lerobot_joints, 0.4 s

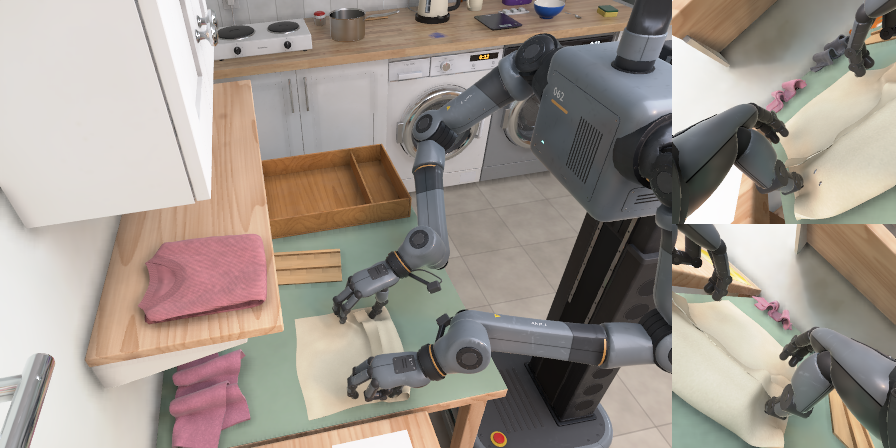R joints 43 29 -85 90 -16 -61 98, 560 41 851, 34 5 -94, 93 15 35, 63, tips 17 7 124, 27 86 125, 6 86 125, -13 40 67. L joints -6 23 -20 103 -2 -35 26, 565 231 850, 33 -4 -94, -94 10 -34, 60, tips 18 -8 124, 27 -84 125, 6 -84 125, -13 -41 67. Torso joints 736. Base. Camera 681 720 1699, -9 -76 -64, -99 16 -5
{"right_j1.pos": 42.8, "right_j2.pos": 29.0, "right_j3.pos": -85.3, "right_j4.pos": 90.3, "right_j5.pos": -16.1, "right_j6.pos": -61.3, "right_j7.pos": 98.3, "right_grip.pos": 65, "right_thumb_x.pos": 16.7, "right_thumb_y.pos": 6.8, "right_thumb_z.pos": 123.6, "right_index_x.pos": 27.1, "right_index_y.pos": 85.6, "right_index_z.pos": 124.5, "right_middle_x.pos": 5.6, "right_middle_y.pos": 86.2, "right_middle_z.pos": 124.6, "right_ring_x.pos": -13.1, "right_ring_y.pos": 40.5, "right_ring_z.pos": 66.8, "left_j1.pos": -6.4, "left_j2.pos": 22.8, "left_j3.pos": -19.5, "left_j4.pos": 103.4, "left_j5.pos": -2.1, "left_j6.pos": -35.4, "left_j7.pos": 26.4, "left_grip.pos": 63, "left_thumb_x.pos": 17.6, "left_thumb_y.pos": -7.8, "left_thumb_z.pos": 123.5, "left_index_x.pos": 27.0, "left_index_y.pos": -84.4, "left_index_z.pos": 124.6, "left_middle_x.pos": 5.6, "left_middle_y.pos": -84.5, "left_middle_z.pos": 124.5, "left_ring_x.pos": -13.1, "left_ring_y.pos": -40.7, "left_ring_z.pos": 66.9, "t1.pos": 736.0, "forward.pos": 0.0, "left.pos": 0.0, "turn_left.pos": 0.0}

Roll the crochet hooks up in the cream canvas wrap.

{"right_j1.pos": 43.8, "right_j2.pos": 27.9, "right_j3.pos": -84.5, "right_j4.pos": 87.2, "right_j5.pos": -15.1, "right_j6.pos": -59.1, "right_j7.pos": 97.9, "right_grip.pos": 65, "right_thumb_x.pos": 16.0, "right_thumb_y.pos": 6.6, "right_thumb_z.pos": 123.6, "right_index_x.pos": 27.4, "right_index_y.pos": 85.8, "right_index_z.pos": 124.5, "right_middle_x.pos": 5.6, "right_middle_y.pos": 86.1, "right_middle_z.pos": 124.1, "right_ring_x.pos": -13.4, "right_ring_y.pos": 40.5, "right_ring_z.pos": 67.0, "left_j1.pos": -4.0, "left_j2.pos": 22.5, "left_j3.pos": -19.5, "left_j4.pos": 100.8, "left_j5.pos": -1.4, "left_j6.pos": -35.2, "left_j7.pos": 26.2, "left_grip.pos": 62, "left_thumb_x.pos": 16.6, "left_thumb_y.pos": -8.8, "left_thumb_z.pos": 123.5, "left_index_x.pos": 26.8, "left_index_y.pos": -83.9, "left_index_z.pos": 124.5, "left_middle_x.pos": 5.6, "left_middle_y.pos": -84.6, "left_middle_z.pos": 124.5, "left_ring_x.pos": -13.4, "left_ring_y.pos": -40.7, "left_ring_z.pos": 67.0, "t1.pos": 735.9, "forward.pos": 0.0, "left.pos": 0.0, "turn_left.pos": 0.0}
